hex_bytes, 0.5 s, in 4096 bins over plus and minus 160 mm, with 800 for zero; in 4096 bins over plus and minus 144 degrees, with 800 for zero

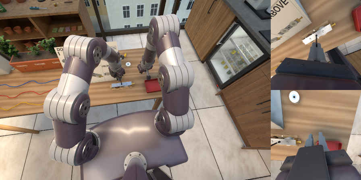R 59 725 522, -7 95 31, 93 -6 37, 21. L -117 693 435, 1 100 2, 83 0 -55, 4. Camera 824, 0 90 44, 100 0 0

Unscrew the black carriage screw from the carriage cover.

7C256C7EA7F87A3AADC5661B5D16F782783D82AFFF
